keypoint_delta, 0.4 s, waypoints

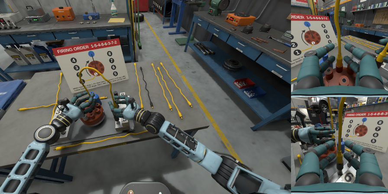R -149 429 336, -86 5 51, 51 1 86, 23, tips 18 -19 131, 19 19 131, -19 19 131, -19 -19 131. L -282 429 373, 42 4 91, 91 -1 -42, 23, tips 19 19 131, 19 -20 131, -19 -19 131, -19 19 131. Base. Head 0 49. Camera 590, 0 75 66, 100 0 0

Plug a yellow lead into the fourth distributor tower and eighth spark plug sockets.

R593435469498511492490510486t500501500i500500500m500500499r500501500 L449458436512514488523514490t500499500i500501500m500501500r500499500 B500500500
